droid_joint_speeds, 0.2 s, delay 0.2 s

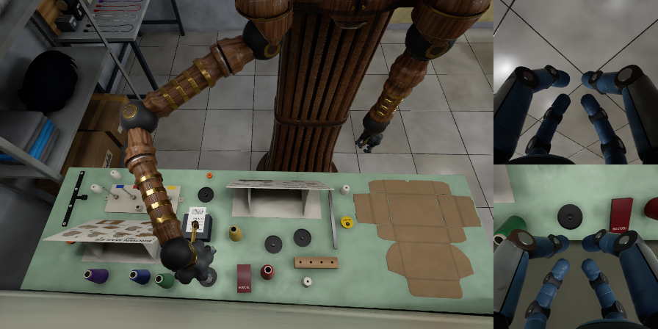R joints 63 78 -98 91 78 -83 -16, 691 -443 1008, -1 0 -100, 70 71 0, 32, tips 0 -26 179, 25 0 178, 0 26 179, -26 0 179. L joints 91 -1 49 51 1 -50 -51, -177 442 426, 0 0 -100, 0 -100 0, 29, tips 0 24 178, 25 0 179, 0 -25 179, -25 0 179. Torso joints 474. Base. Camera 789 -226 1975, -46 -7 -89, -6 100 -5

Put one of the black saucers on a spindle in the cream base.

[-0.06, -0.17, -0.18, -0.21, -0.13, 0.23, -0.07, 0.84, 0.000, 0.000, 0.000, 0.000, 0.000, 0.000, 0.000, 0.000, 0.000, 0.000, 0.000, 0.000, 0.01, 0.01, 0.01, -0.02, -0.01, 0.01, -0.01, 0.85, 0.000, 0.000, 0.000, 0.000, 0.000, 0.000, 0.000, 0.000, 0.000, 0.000, 0.000, 0.000, 0.003, 0.000, 0.000, 0.00]
